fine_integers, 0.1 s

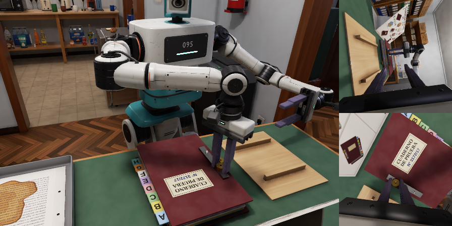R 533 -142 74, 1 1 -100, -98 -20 -1, 25. L 496 168 134, 0 -100 -5, -1 -5 100, 64. Base. Camera 907 -564 536, -74 48 -48, 53 85 2
53310,-14230,7415,-24249,19842,-2,2530,49559,16778,13377,16233,-82,16,6365,0,0,0

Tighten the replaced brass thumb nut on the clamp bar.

53217,-14302,7423,-19430,24698,-1,1648,49533,16757,13391,16235,-84,17,6365,-16,1,0
